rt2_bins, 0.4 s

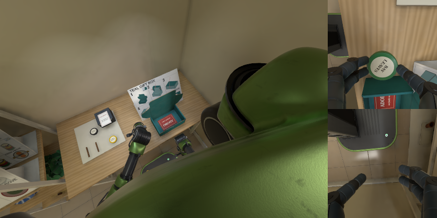R 110 -231 703, 0 0 -100, 100 0 0, 60, tips 0 -39 145, 12 38 146, -12 38 146. L 359 -18 944, 9 1 -100, 99 -11 8, 49, tips 0 34 145, 12 -32 147, -12 -32 146. Base. Camera 85 -33 1750, 40 -24 -89, -52 -86 0

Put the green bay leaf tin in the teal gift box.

0 128 128 128 128 128 128 134 128 128 128 128 128 128 128 128 128 112 58 128 128 130 107 186 128 128 128 128 128 128 128 128 128 128 128 128
